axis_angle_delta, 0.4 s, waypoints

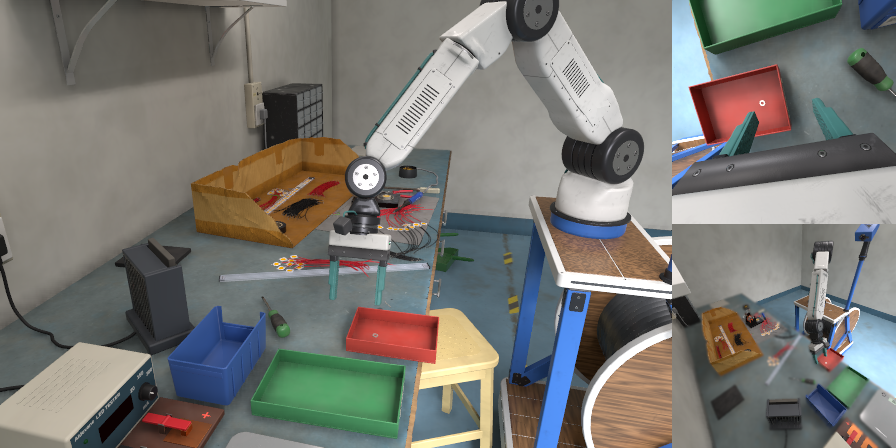R 730 431 72, 0 37 -93, 100 1 0, 76. Camera 567 1207 538, 23 -90 -37, -97 -25 0

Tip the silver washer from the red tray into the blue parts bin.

position: 0.0 2.0 -5.0; gripper: 3.6
